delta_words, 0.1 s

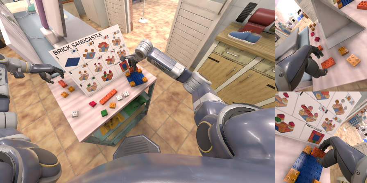R -33 469 496, 0 100 -1, -43 1 90, 25, tips 15 27 124, 22 67 125, 5 67 125, -10 43 56, -22 42 51. L -536 477 401, 0 100 0, -64 0 -77, 48, tips 15 -15 124, 24 -78 125, 6 -78 125, -10 -40 66, -21 -39 60. Base. Camera 1389, 0 84 54, 100 0 0

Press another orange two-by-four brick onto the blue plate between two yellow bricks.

R right 4 down 15 away 7 cw 2 close 15t504539482i499478492m500481492r500500500l501500500 L right 0 open 1t500500500i500500500m500500500l499500499 B500500500
